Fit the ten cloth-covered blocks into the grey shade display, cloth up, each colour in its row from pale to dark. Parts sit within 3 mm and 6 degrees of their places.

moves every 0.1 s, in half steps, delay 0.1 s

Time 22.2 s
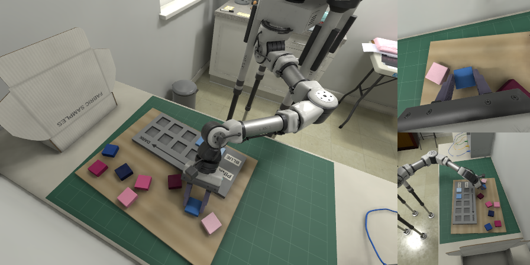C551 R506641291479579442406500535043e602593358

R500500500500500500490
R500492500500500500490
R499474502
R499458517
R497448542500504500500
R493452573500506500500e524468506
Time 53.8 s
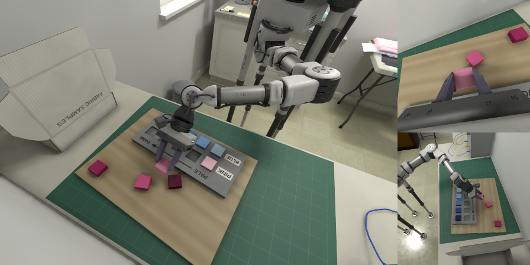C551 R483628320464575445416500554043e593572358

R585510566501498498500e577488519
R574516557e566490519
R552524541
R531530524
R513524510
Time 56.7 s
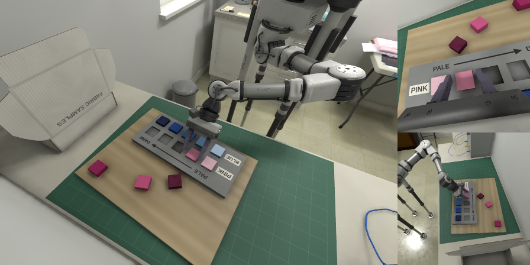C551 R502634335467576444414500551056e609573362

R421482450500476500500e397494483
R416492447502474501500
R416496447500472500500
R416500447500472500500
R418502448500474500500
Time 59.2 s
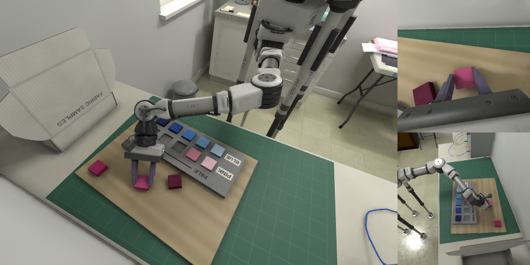C551 R464641309493577436401500511043e556582361

R500500500500500500490
R500498500500500500490
R500486500
R503470503
R511452515500504500500
R521444528500510500500
R537452550502518501500
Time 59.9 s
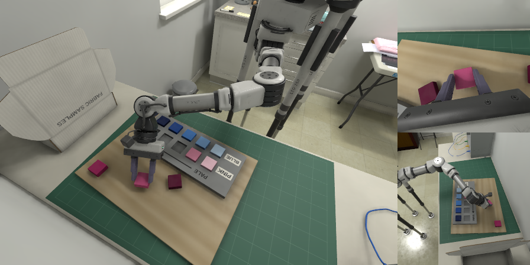C551 R465636310492576436401500512043e558579360

R550470567501524498500
R556484578501528498500
R557494581501528498500
R558500583502530501500
R559504581502530501500e585484503
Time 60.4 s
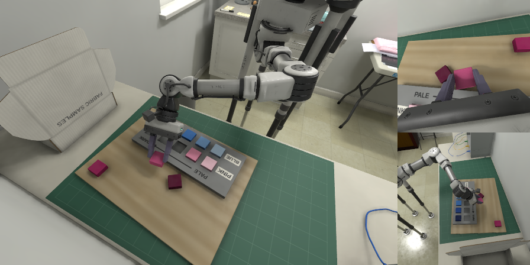C551 R477628326480576439405500532043e577572358

R555510575503528499500
R547516568501524498500
R532524548501516498500
R520530526500508500500
R507524509
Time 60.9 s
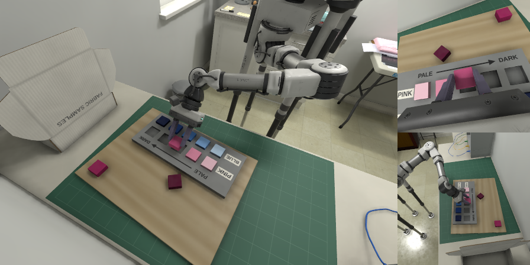C551 R489631344467577445414500552043e595570359

R503514503
hold
hold
hold
R498506499
R498510499
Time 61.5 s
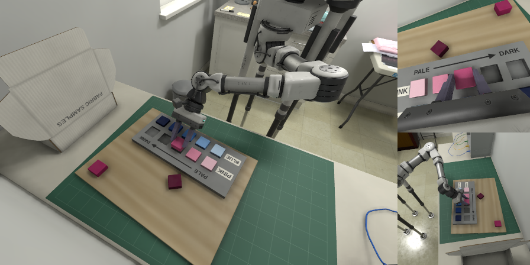C551 R490634345466577445415500552043e596572359

R498514499
R500512500
R500514500
R500514500
R500512500
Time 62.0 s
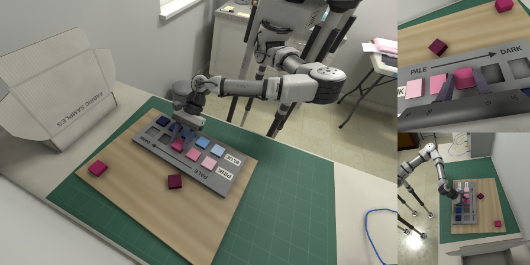C551 R490636345466577445415500552043e595574358

R500508500500500500513
hold
R500502500
hold
hold
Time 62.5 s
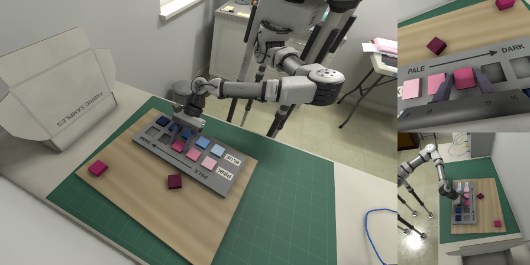C551 R490639345466577445415500552056e595575358

hold
R498484499
R491468496500500500508
R464460487
R433464478
R407474469e412492498
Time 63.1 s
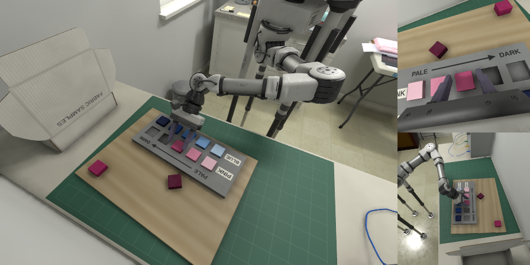C551 R489635345466577445415500552056e593573358

R393484466499498502500
R389490464497498501500
R390496462497498501500
R388498462497498501500
R388500462
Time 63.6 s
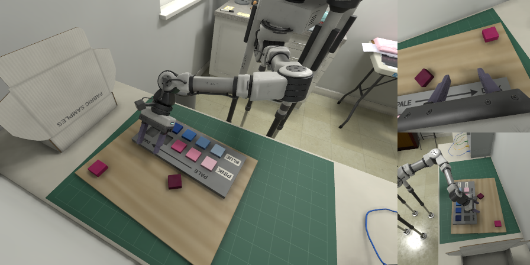C551 R462630335467576444414500551064e569573359

R387500463497498501500
R390502462
R396504465497498503500
R407508468
R430516475
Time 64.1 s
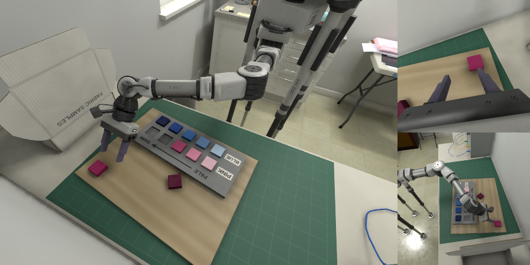C551 R434630326468576443413500550064e542579367

R455520483
R480518491
R493512497
hold
hold
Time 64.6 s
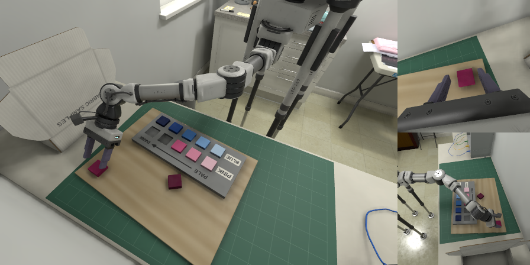C551 R424634322467575443413500550064e531584373

hold
R498510495
R497522492
R496530494
R497530497500500500486
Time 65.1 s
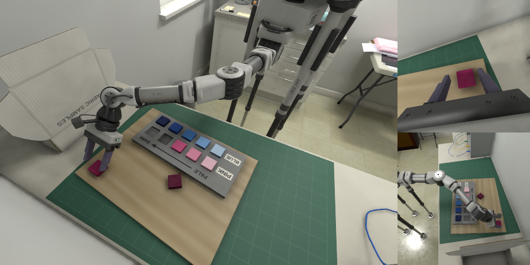C551 R423637321467575442413500550064e530585374

R498522499
R499514497
hold
R500504500
hold
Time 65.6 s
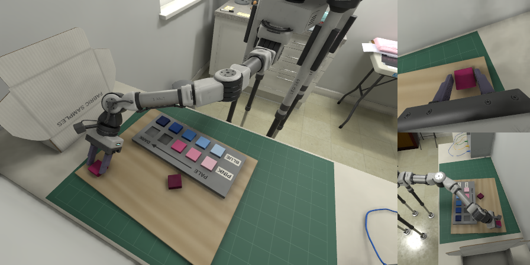C551 R423641321467575442413500550050e529588374

R500500500500500500460
R501500498500500500460
R500500500500500500490
R500500500500500500490
R500492500500500500490
R502476501
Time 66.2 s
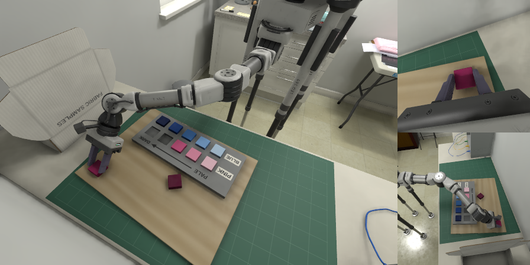C551 R423641321467575442413500550043e529588374

R514458508
R531446519
R555450534
R576466545500502500500
R590482553
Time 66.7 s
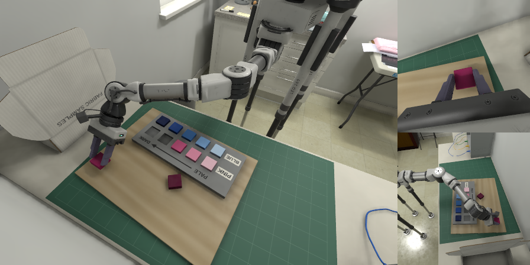C551 R427633323467575442413500550043e537582370

R595490557503502499500e591464464
R594496559503502499500
R597500558
R597504558501502498500
R597504558
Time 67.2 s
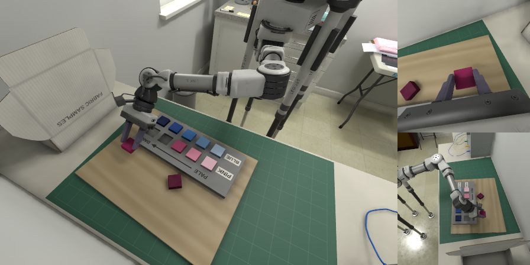C551 R451628339465574443414500552043e560574361

R591506556501502498500
R584510553
R569520542
R547528528
R524526515
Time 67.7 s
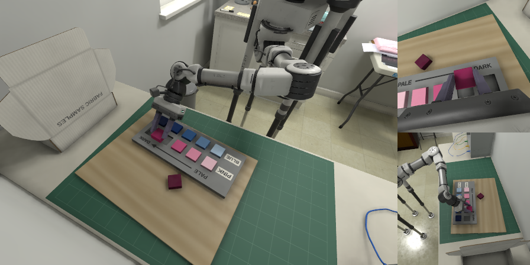C551 R473630352465574443415500553043e577571358

R508518506
R502508501
R500504500500502500500
hold
hold
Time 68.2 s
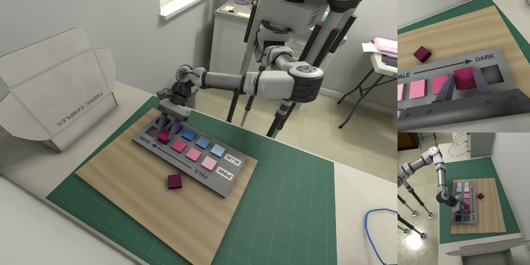C551 R476634354465575444415500553043e579573358

hold
R498504499
R500508500
R500512500
R499512502
R499514502e498502499
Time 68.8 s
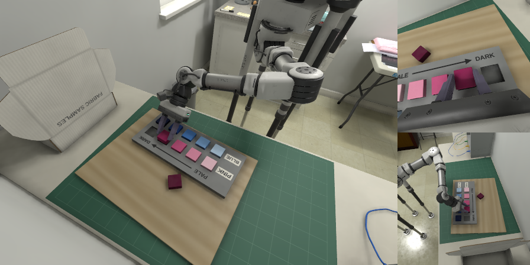C551 R476636354465575444415500553043e579573358

R500514500e498502499
R500512500e498504499
R500508500500500500513e498506499
Re500502500
hold
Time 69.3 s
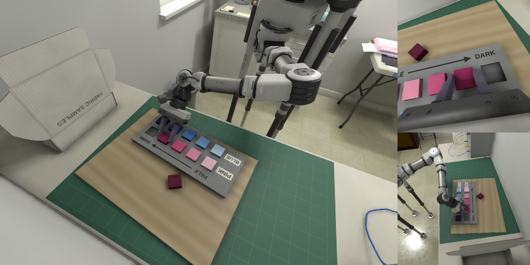C551 R476639354465575444415500553043e579575357

hold
hold
hold
hold
hold
R501484498
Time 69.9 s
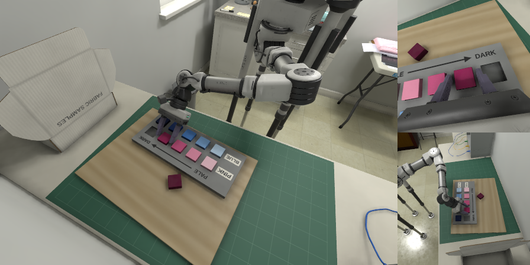C551 R476639354465575444415500553056e579574358

R502468490500496500508
R509460463502486501500
R515464433502476501500
R522474407500468500500
R525482395500464500500
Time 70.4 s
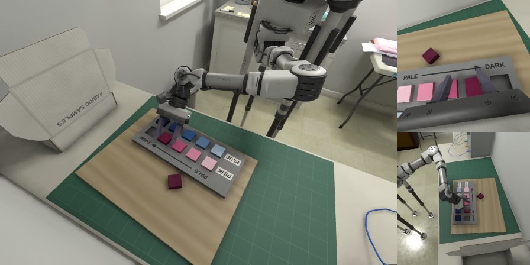C551 R478631345471575441410500544063e580572358

R527492390502460501500
R528496388502458501500
R526500387500460500500e480502500
R527502390501460498500
R525504395501462498500
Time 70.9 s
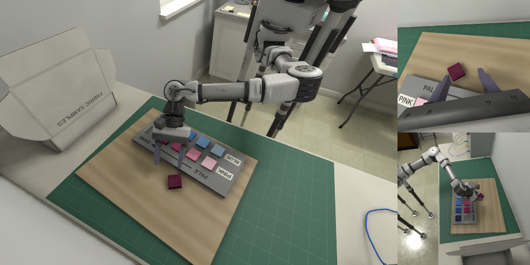C551 R485630317493576436401500510064e578572358

R522508407500466500500
R516516431500476500500
R511522459500486500500
R505520483498494499500
R500510494
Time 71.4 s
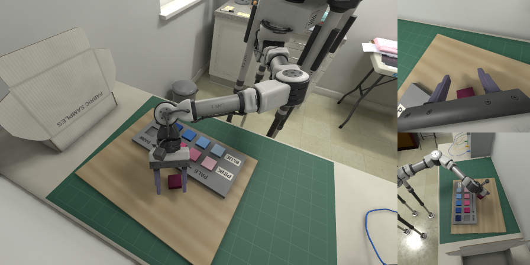C551 R490634299508577437401500488064e571576358

R500504500
hold
hold
hold
R501490509
R500480522500498500500
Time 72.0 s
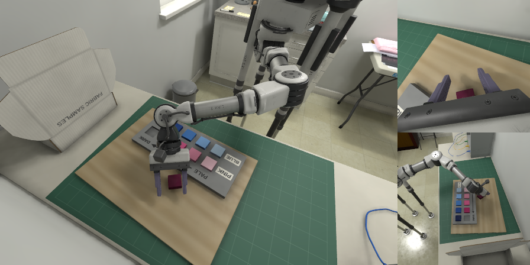C551 R490635299508576436401500488064e571577358

R500482546500496500500
R501494564500494500500
R504510558500494500500
R503518540
R502520520
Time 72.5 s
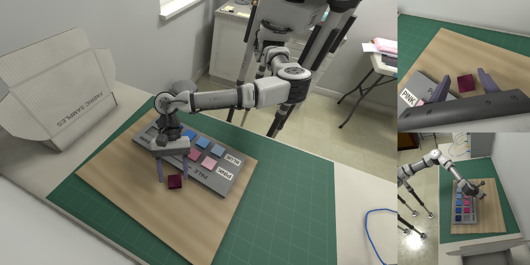C551 R490632310510576436401500484064e572574358

hold
R500504500
hold
hold
hold
R500510496
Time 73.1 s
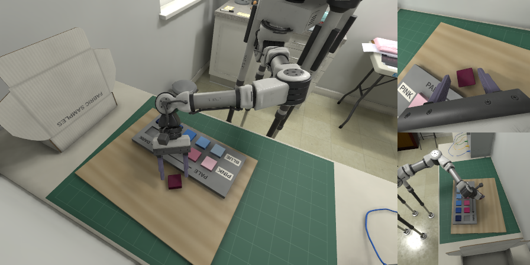C551 R490635312511576436401500484064e572575358

R501520492
R501526492
R500526496500500500486
R501520498
R500514500
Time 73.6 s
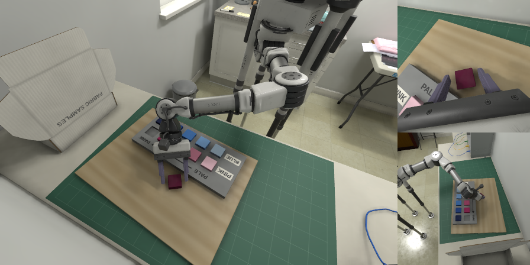C551 R490640311511576436401500484064e572578358

hold
hold
hold
R500500500500500500460
R500500500500500500460
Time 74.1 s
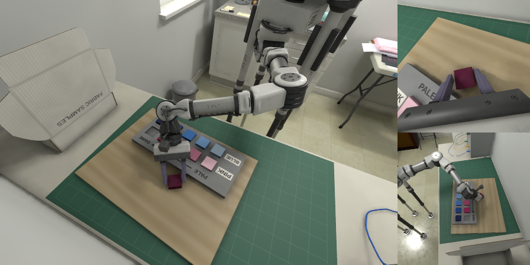C551 R490641311511576436401500484044e571579358

R500500500500500500490
R500500500500500500490
R500492500500500500490
R500478500
R494460510500504500500
R485448531500512500500
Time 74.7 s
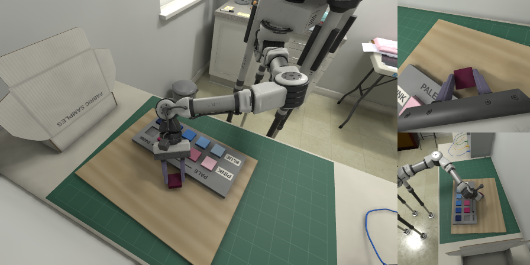C551 R490639311511576436401500484043e572578358

R470452555500522500500
R460464574500530500500
R453480586502534501500
R451488590500536500500
R450496592500536500500
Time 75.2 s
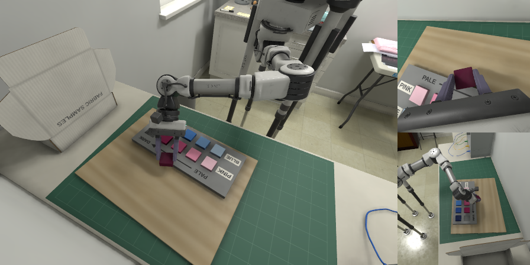C551 R481629327496576436400500506043e572572359

R450498594501536498500
R450500592503538499500
R450502592502538501500
R454508589500536500500
R456510584500532500500
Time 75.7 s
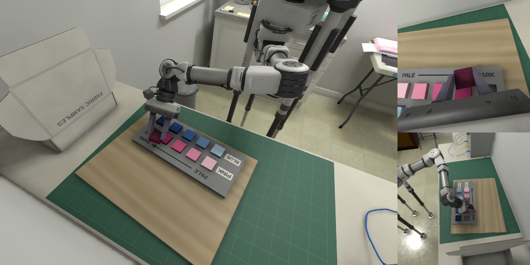C551 R469629350476577440407500538043e568571359

R466518566500526500500
R477524545502518501500
R489524521500510500500
R495516507
R499508502
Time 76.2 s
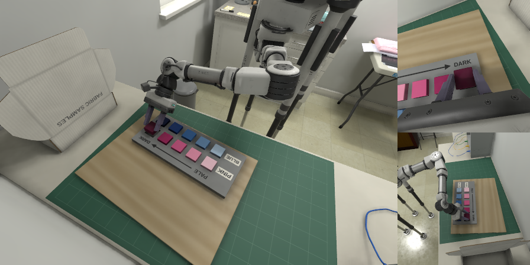C551 R462633362466576445415500553043e563573360

hold
R500500500
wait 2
R500506500
R498510499
R498514499
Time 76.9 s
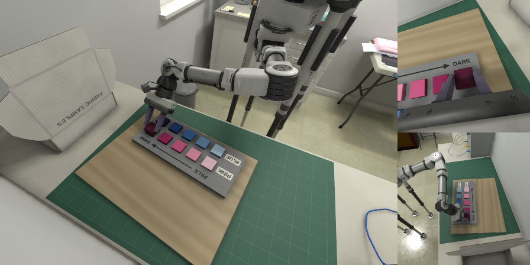C551 R462635363466576445415500553043e563574360

R500512500
R500514500
R500514500
R500512500
R500508500500500500513
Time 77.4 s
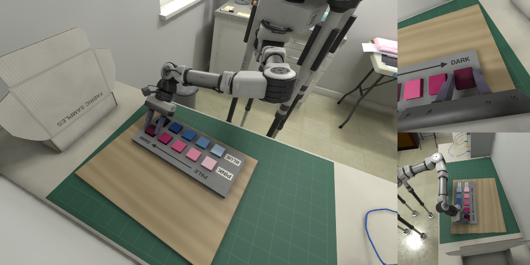C551 R462638363466576445415500553043e562576360

hold
hold
hold
hold
hold
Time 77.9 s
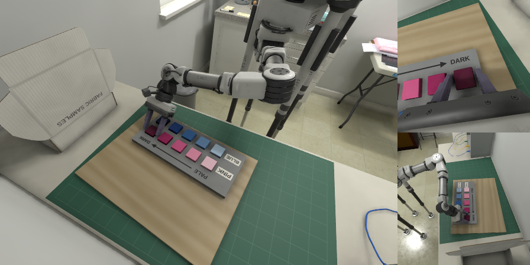C551 R462639363466576445415500553056e562576360

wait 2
R502486501e504484502
R504468502500500500540
R513446505500500500540
R524432510500500500540
R541422517500500500540
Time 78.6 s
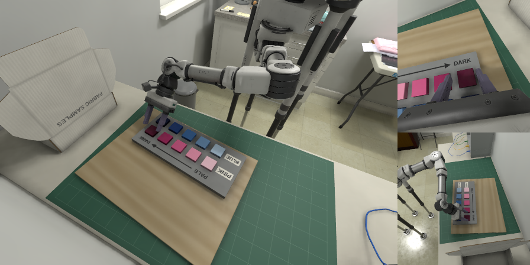C551 R464632363466576445415500553061e564572360

R554422521500500500540
R563426525499500502527
R567432526
R567442526
R562452524e549490501
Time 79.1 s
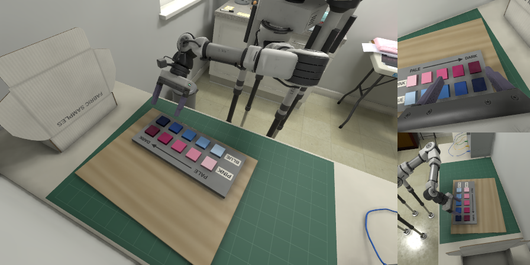C551 R478613369465576445415500553104e577562361

R549464518e535514495
R536476513e524518495
R521488507
R511492505
hold
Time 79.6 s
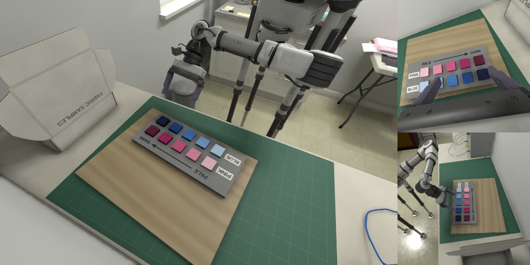C551 R488606373465576445415500553110e586562360

hold
hold
hold
hold
hold
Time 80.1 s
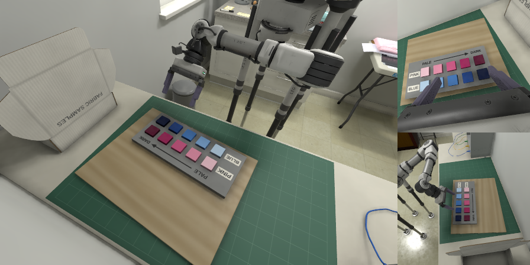C551 R488605373465576445415500553110e586562361

hold
hold
hold
hold
hold
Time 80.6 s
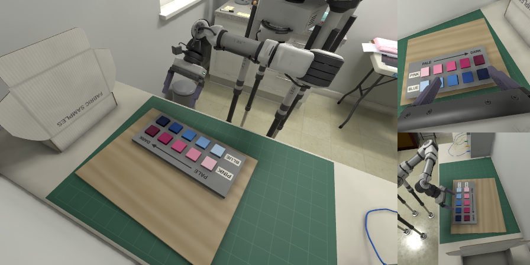C551 R488605373465576445415500553110e586562361

done
